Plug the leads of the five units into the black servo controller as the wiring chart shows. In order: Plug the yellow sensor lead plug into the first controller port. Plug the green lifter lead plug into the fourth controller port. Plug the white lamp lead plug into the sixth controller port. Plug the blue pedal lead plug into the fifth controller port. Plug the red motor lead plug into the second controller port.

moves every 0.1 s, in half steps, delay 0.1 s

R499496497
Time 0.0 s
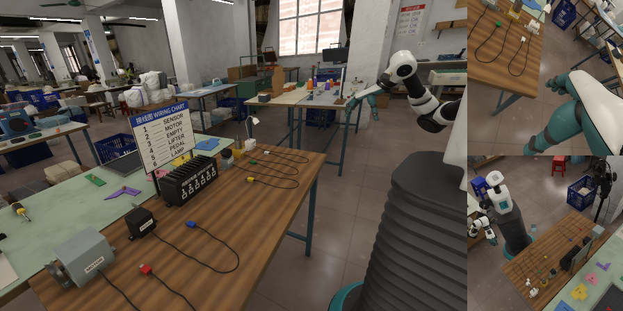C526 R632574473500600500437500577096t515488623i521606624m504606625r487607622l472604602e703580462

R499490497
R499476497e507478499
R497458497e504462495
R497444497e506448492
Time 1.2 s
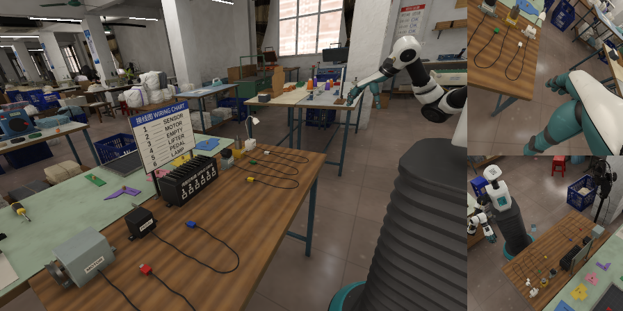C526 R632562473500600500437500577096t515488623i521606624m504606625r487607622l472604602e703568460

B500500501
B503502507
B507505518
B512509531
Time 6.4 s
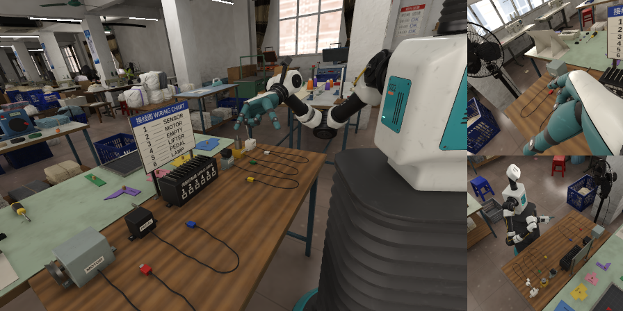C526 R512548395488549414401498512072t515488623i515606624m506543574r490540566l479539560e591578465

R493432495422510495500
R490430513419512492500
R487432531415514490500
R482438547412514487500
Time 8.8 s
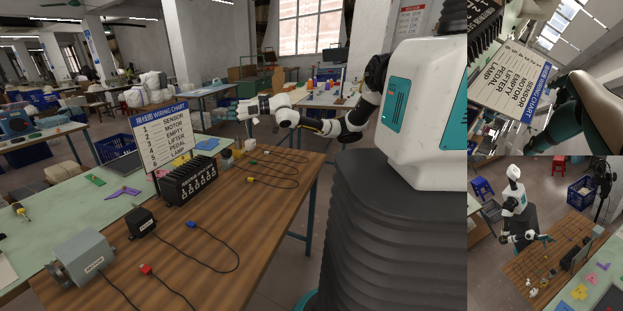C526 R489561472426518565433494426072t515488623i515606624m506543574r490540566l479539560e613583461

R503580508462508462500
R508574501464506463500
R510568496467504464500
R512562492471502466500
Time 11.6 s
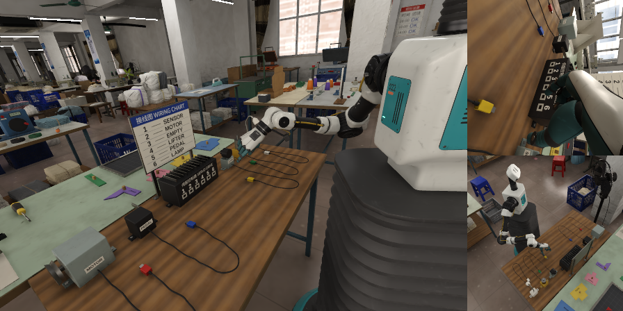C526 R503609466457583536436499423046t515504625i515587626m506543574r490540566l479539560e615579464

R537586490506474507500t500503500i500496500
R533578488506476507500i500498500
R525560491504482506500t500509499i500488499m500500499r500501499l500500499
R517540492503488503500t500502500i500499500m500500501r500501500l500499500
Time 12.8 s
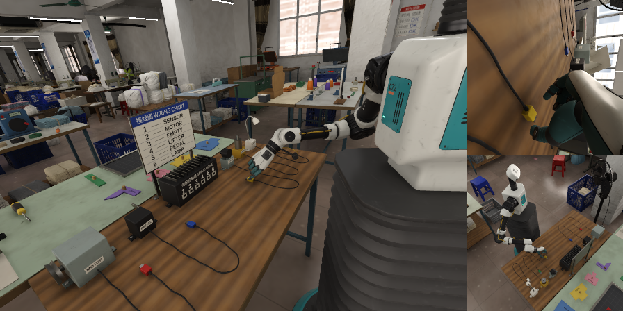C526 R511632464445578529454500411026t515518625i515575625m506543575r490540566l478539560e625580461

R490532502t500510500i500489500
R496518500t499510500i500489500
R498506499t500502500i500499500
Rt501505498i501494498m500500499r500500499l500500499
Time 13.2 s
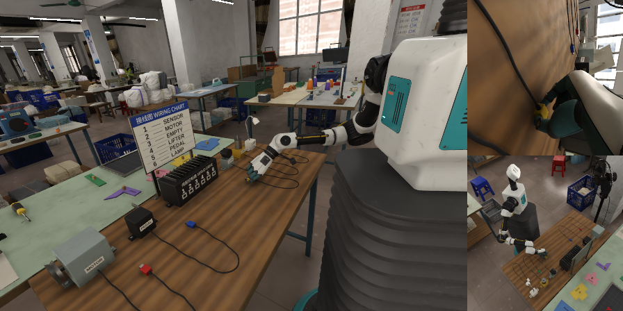C526 R509637465445578529454500411008t514530625i515563626m506543575r490540566l478539560e622585457

Rt502512496i502487496m500500497r500500497l501500497
Rt502519493i503481493
Rt502518494m500500497r500500497l501501497
Ri503482493m500500497r500500497l501500497
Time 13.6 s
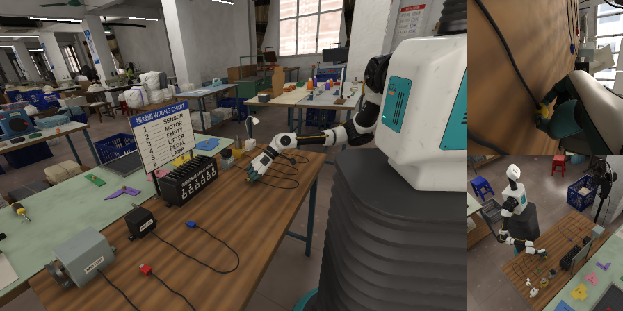C526 R509637465445578529454500411005t515532624i515561625m506543572r490540564l479539557e622585457

Rm500500497r500500497l500500498
Rm500500497r500500497l500500498
R501488498
R501468498m500500497r500500497l500501498
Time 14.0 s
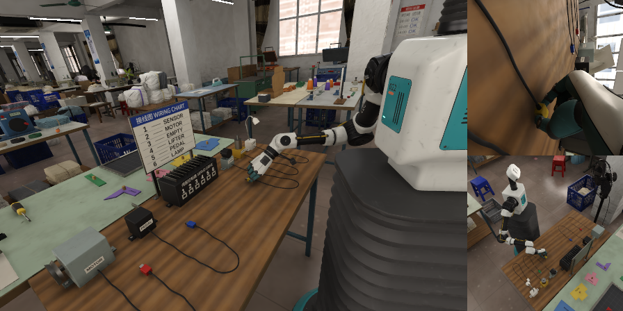C526 R509637465445578529453500411005t515532624i515561625m506544568r491540560l479540554e622585457

R492444494t502515496i503485495m500500497l500501498
R478428484t501509498i501491498m500500497r499501498l500501498
R458436467500502500500t501507498i501493498m500500497
R434458446500504500500i501492498m500501498r500501499l500501499
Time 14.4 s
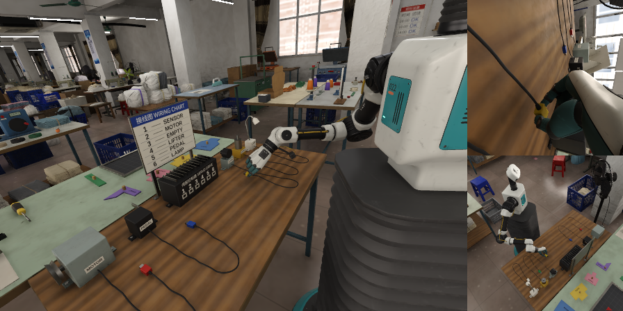C526 R507627463445578529453500411006t515531624i516562625m506544565r490541557l479541552e622582460

R417482430500504500500m500501498r500501499
R406490424500504500500
R406496424500504500500
R408496424500504500500t501508498i501491497r500502499
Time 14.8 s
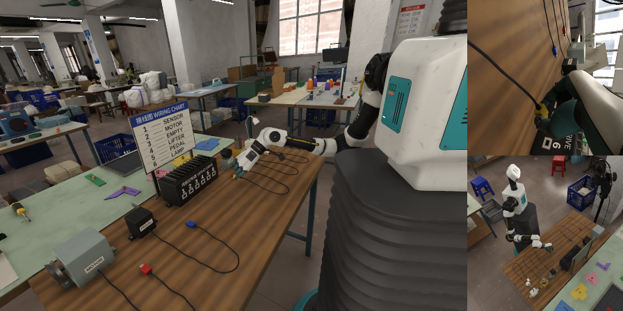C526 R491624450446579530451500413007t515531624i516562625m506545562r490542556l478542551e606596442

R408496424500504500500
R408494424500504500500t501511497i501489496
R410494425500504500500t502513496i502488496
R411496423500504500500t502515495i503486495
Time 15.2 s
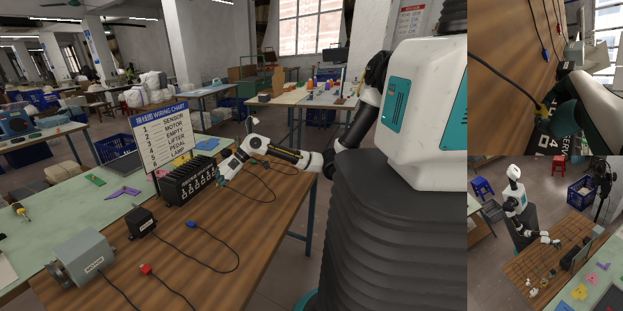C526 R473624436447579531449499414007t515531624i515561625m506545562r490543556l478542551e584600420

R411498428500504500500t502517495i503484495
R410502436499504502500t502518494i503482493
R421512460
R436524492
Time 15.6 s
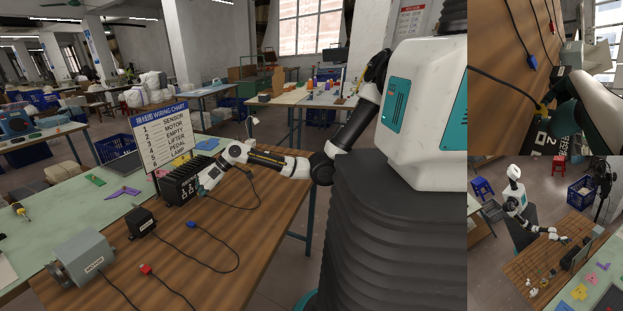C526 R456624422448579532447499415006t515532624i517561625m506545562r490543556l478542551e568595405

R453528515
R464518524
R478506517
R490498509
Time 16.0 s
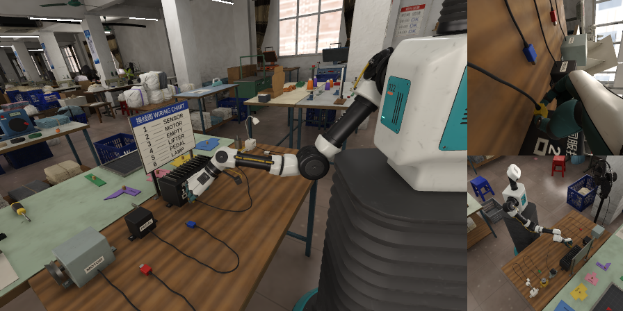C526 R446629425448579532446499416006t515532624i517561625m506545562r490543556l478542551e558589407

Rt502512497i501488496
Rt502507498i500493498
hold
Ri500493498
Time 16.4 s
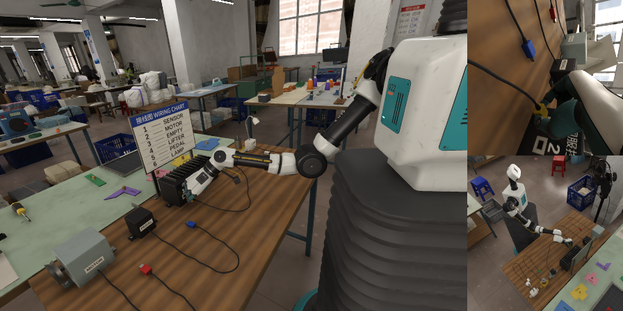C526 R445629425447579532446499416007t516531624i516561625m506545562r490543556l478542551e557588408

Rt501508498
hold
R503496499
hold
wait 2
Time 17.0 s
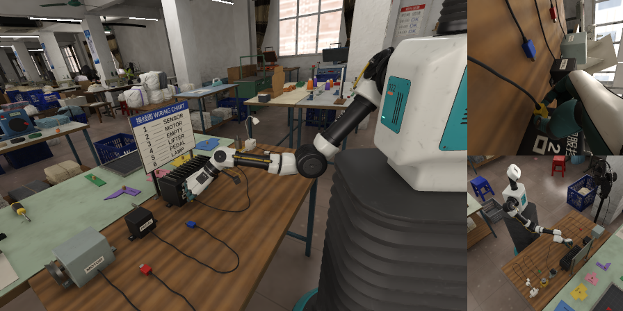C526 R445629426447579532446499416007t516531624i515561625m506545562r490543556l478542551e557588408

R496496500
R490496502
R487496505
R490498504
R492496503
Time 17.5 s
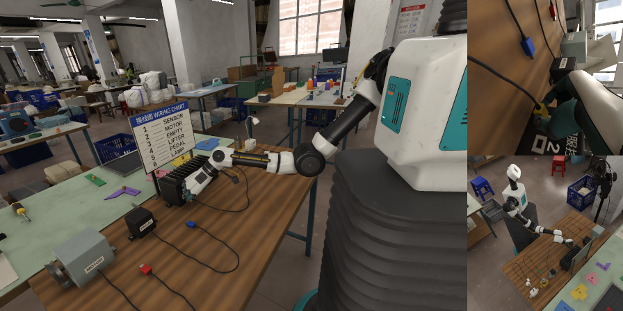C526 R444630426448579532446499416007t516531624i515561625m506545562r490543556l478542551e555587409

R496496500
R497494501t499508498
Rt499509498i501491497
Rt499511497i502489496
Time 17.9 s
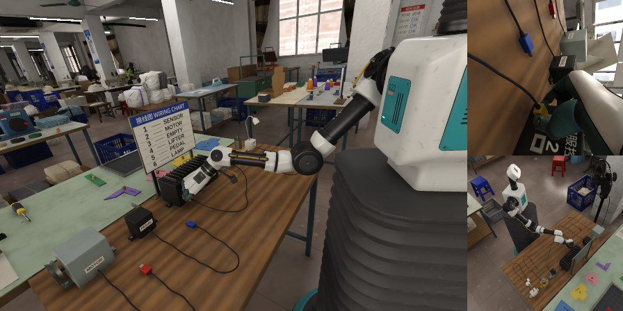C526 R442629427448579532446499416007t517531624i515561625m506545562r490543556l478542551e554586410

Rt499513496i502488496
Rt499515495i502486495
R497496501t501524491i504478491m500500501r500500501
R494496504t502531487i506471486
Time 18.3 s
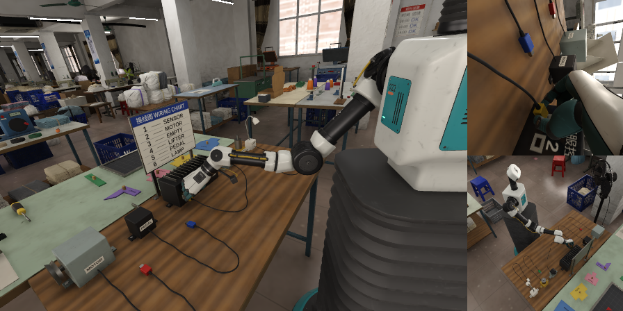C526 R442629427448579532446499416007t516531624i516561625m506545562r490543556l478542551e554586410

R490496509r499500500
R487494510t502531487i505470485
R486494513502502501500t501531487
R487494516
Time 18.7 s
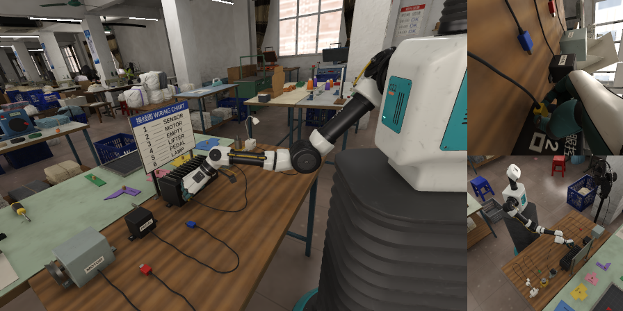C526 R441629428448579532447499416005t517532624i516560625m506545563r490543556l478542551e552584411

R487494516
R487494516
hold
Rt502531486
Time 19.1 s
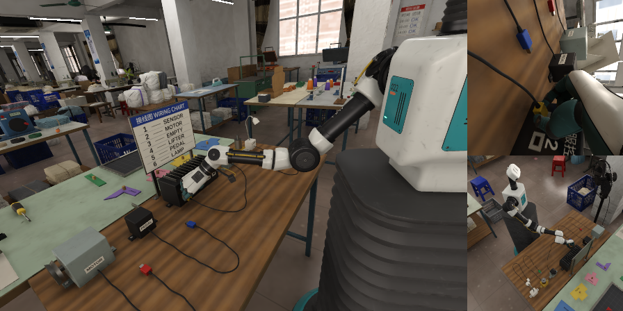C526 R441629428448580532446499416005t518532624i516561625m506545563r489543556l478542551e551583411

hold
hold
R487496516
R485494520
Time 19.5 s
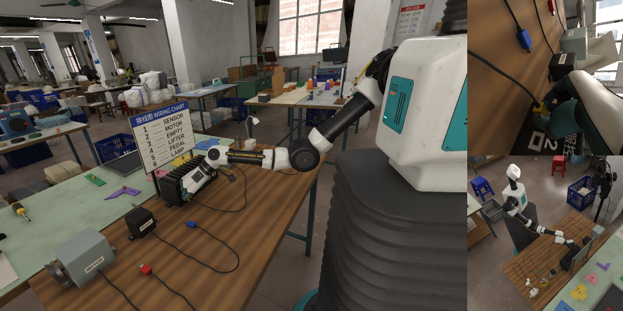C526 R441629428448580532446499416005t518533623i516561625m506545563r489543556l478542551e551583412

R485494520
hold
R486496518
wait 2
R492496508t499515495i502483494
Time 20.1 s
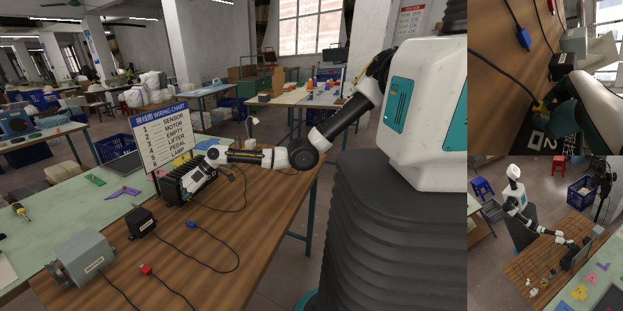C526 R440629429449580532446499416004t520534623i516561625m506545563r489543556l478542551e550582412

R500498500t499500500i500499500
R501498498t500498500i500502500
R503498497t500497500i500502500
R509498493504500506500
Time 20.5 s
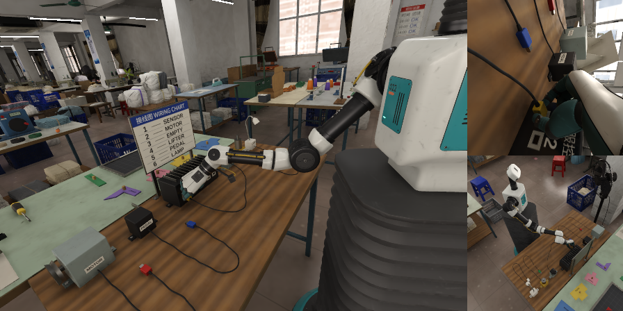C526 R440629429448579533446499416007t520532623i515564625m506545563r489543556l478542551e552584411

R516498487507502509500t500499500
R526500480511502515500
R528500479515504517500
R525502482513502516500
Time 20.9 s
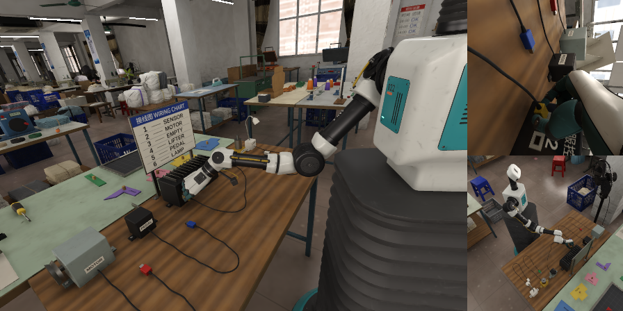C526 R442629427444574536445499416010t520530623i515565625m506545563r489543556l478542551e556588408

R516500487510502513500t499499500m500500502r500499502l500499501
R509498493t497498501i500501500r500498503l501498503
R504498495m500499507r501497504l501498505
Rt497499501m500499504r500499505
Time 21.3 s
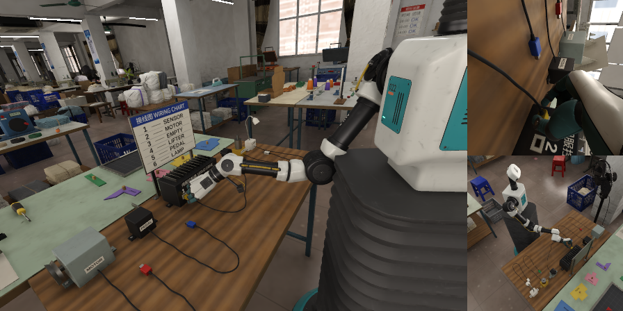C526 R446630425438567541444500417011t519529624i515565625m507545565r490542558l478540552e563592404

Rm500498505r500500504
Rm500499504r500500504l500500502
Rt499506500i500495500m500501505r500499504l500500503
hold
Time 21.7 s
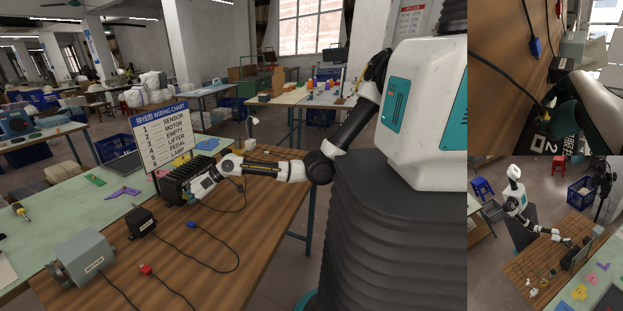C526 R446630425438567542444500417011t516528625i515566625m507542571r490541563l478539557e563592403

Rt499506500i500495500r500500501
Rt500505500i501495500
Rt501505498i501495498
Rt502518493i503482493m500500497r500501498l501500498
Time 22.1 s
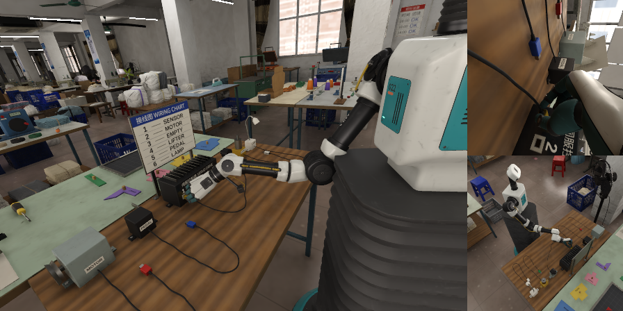C526 R446630425438567542444500417003t515534625i515560625m507544574r490540566l478539559e563592403

R497496501t500506498i500495498m500500499r500500499l501500500
R493496506t501516494i502485494m500499498r500500498l500500499
R487494510t503528487i505474487m500500497r500500497l500500498
R481492514t504532484i506471484
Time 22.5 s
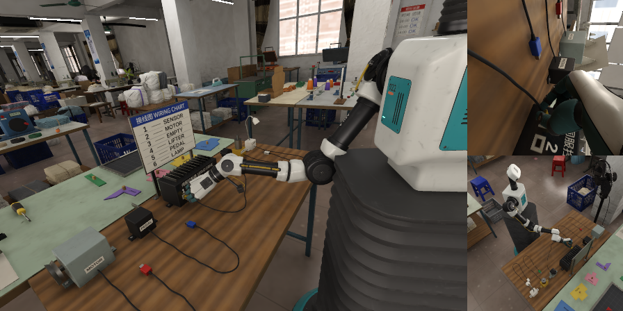C526 R446630425439567541444500417000t516538623i516555624m507544573r490540565l479539558e563592404

R476490516t503530485i505473486m500500497r500500497l501501498
R472490521t502528487i504476488m500500497r500500497l501501498
R472490521t502525489i504478490m500500497l501501498
R472490521t501522491i503481491m500500497r500500497l500500498
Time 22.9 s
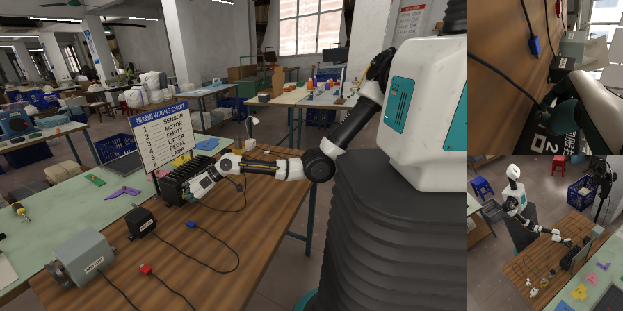C526 R445630425439568541444500417000t517538624i518554624m507544568r490540561l479540555e561591405

Rt501519493i502485494m500500497l500500498
R477494518t501516494i502488495m500500497r500501497l500500498
Rt501514495i502490496l500501498
R480496517t500513496i501492497m500501499
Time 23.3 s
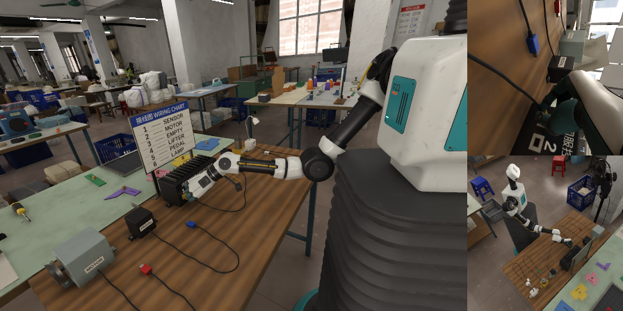C526 R444630426439568540444500417000t517537624i517553624m507544564r490541557l479540552e560590406

R487496510t499504499i499500500m500500502r500500502l500500501
R497496503t498487501i498517502m500497504r500499504l501498505
R505492498502502501500t499476501i498528502m500499505r500499507l500499504
R512482492499500497500t499475500i498530502m500500504r500499505l500499503
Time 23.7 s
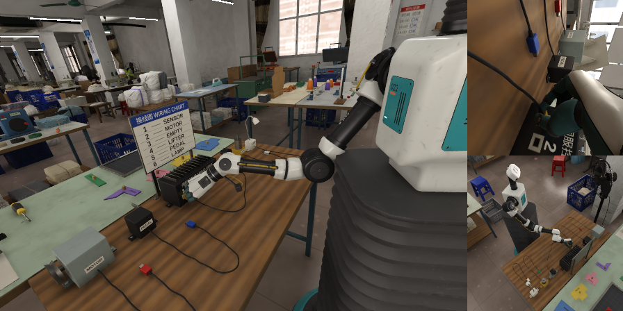C526 R444630426439568541444500417004t516530625i517557623m507543567r491540560l479540555e560591405

R520464483492500488500t500486499i499519500m499501506l500500502
R527448483488500482500i500505499m499500505r500500502
R542446505488500482500t500499500l500500502
R555458534491500485500i500499500r500500502
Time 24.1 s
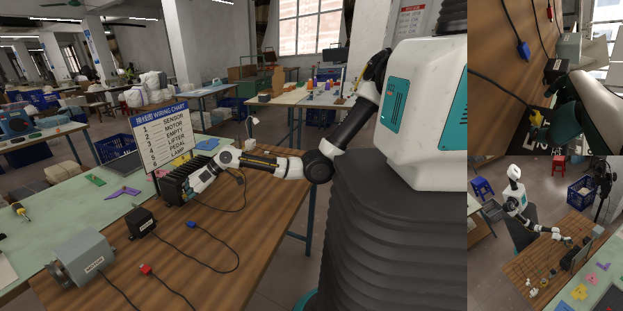C526 R447624424443573538444500417036t515512624i515584625m506543573r491540564l478540557e562591404

R569480564495500491500l500500502
R572494576
R575502584498500499500i500499500
R573502583
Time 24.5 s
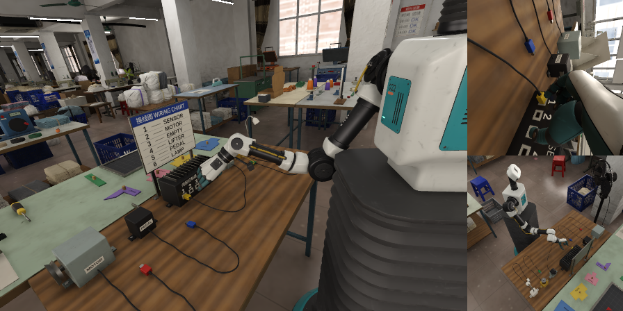C526 R461620436448578535444500417037t515511624i515583625m506543574r491540566l478539559e569595413

R573504583
R574502581
R573502583
R573502583
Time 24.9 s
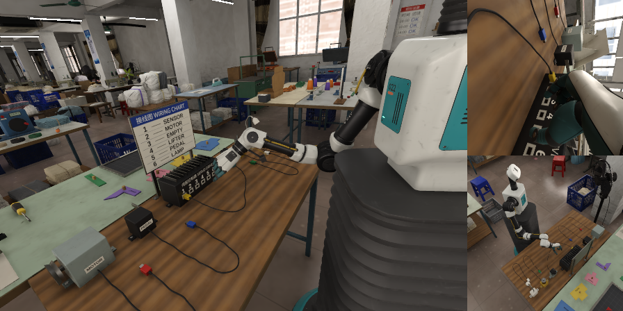C526 R475621453448578535444500417036t515511624i515582625m506543574r491540566l478539559e583597430

R573504583
R573504583
R573502583
R573502583
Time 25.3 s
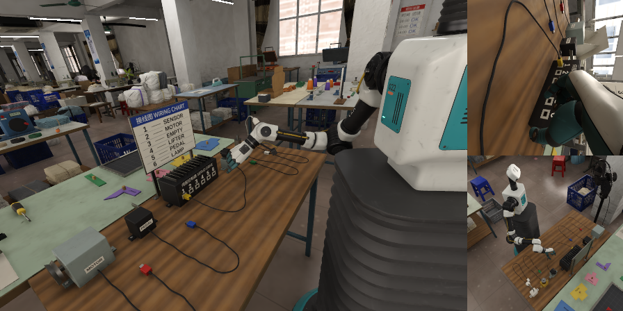C526 R490622470448578535444500417036t515511624i515582625m506543574r491540566l478539559e600591450

R573502583
R573504583
R572508581
R569512579
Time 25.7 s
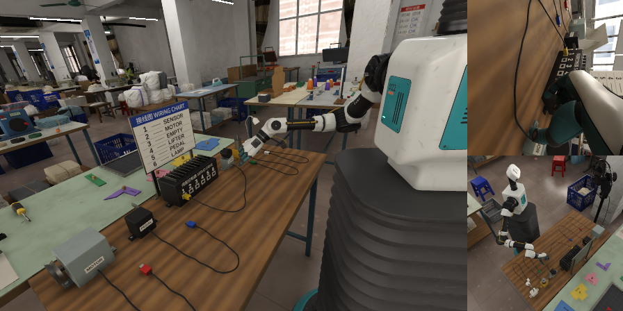C526 R504624487448578535444500417036t515511624i515582625m506543574r491540566l478539559e615575469

R565518573
R559522566
R545520552
R529514534
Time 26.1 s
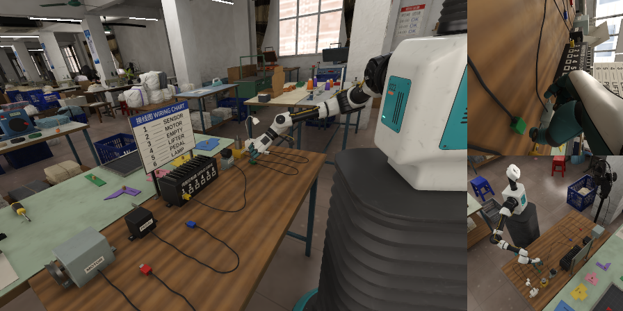C526 R516628501448578535444500417036t515511624i515582625m506543574r491540566l478539559e621558479

R515506515
R506500502
hold
hold
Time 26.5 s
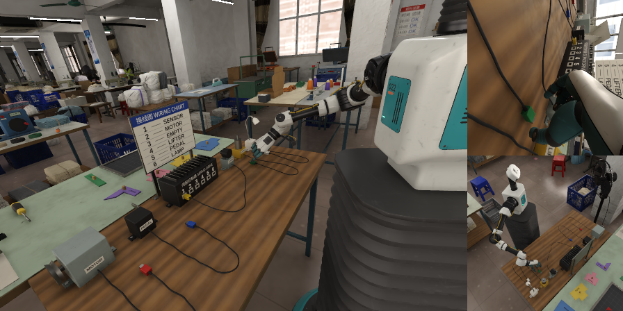C526 R519629505448578535444500417036t515511624i515582625m506543574r491540566l478539559e621555480

hold
hold
R497498497
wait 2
R500496496
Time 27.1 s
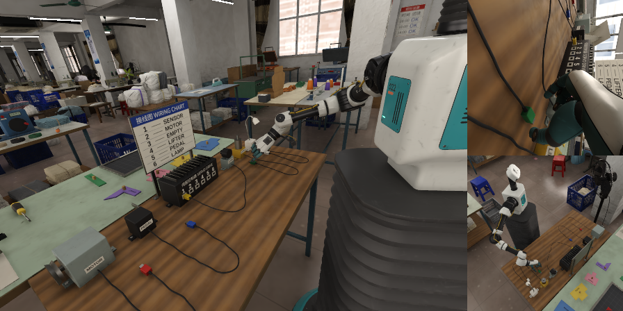C526 R518630504448578535444500417036t515511624i515582625m506543574r491540566l478539559e621556480

hold
hold
R495506502500504500500t500511500i500488500
R491514505500508500500
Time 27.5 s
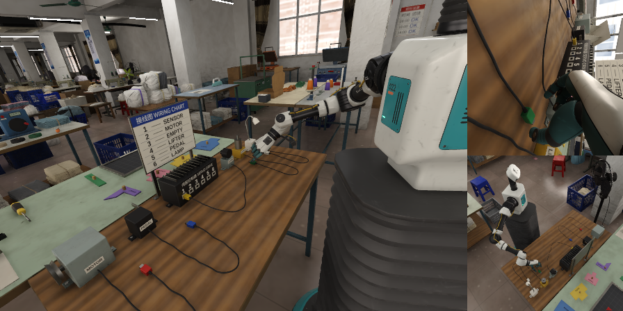C526 R518630504448578535444500417036t515511624i515582625m506543574r491540566l478539559e621556480

R488526508500510500500t500511500i500488500
R488530508503508499500t500510500i500489500
R490530504501506498500t499510500i500489500
R493522501t500511500i500495500
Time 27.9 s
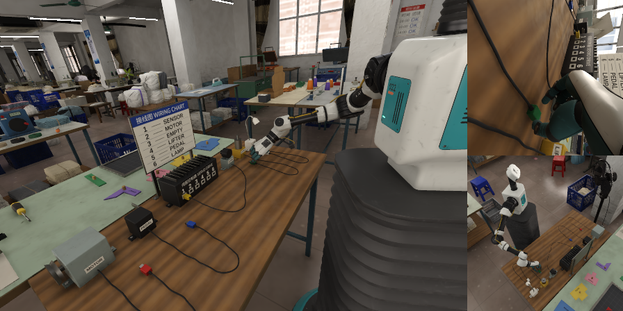C526 R517634506450578537440500420016t515525625i515567625m506543574r491540566l478539559e619564476

Rt500504500i500495500
R499502497t501502499i501495499
Rt502509496i502487496m500500498r500501498l501500498
Rt502518494i503481493m500500497r500500497
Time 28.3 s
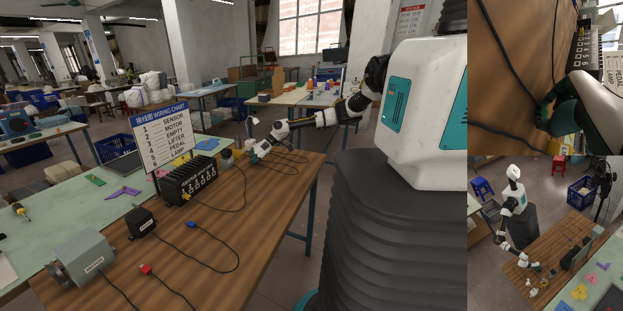C526 R516637507451579538439500421007t514530625i515562626m506543574r491540566l478539559e618568473

Rt502519493i503481492m500500497l501500497
Rt502520494i503481493m500500497r500500497
Rm500500497r500500497l500500498
Rm500500497r499500497l500500498
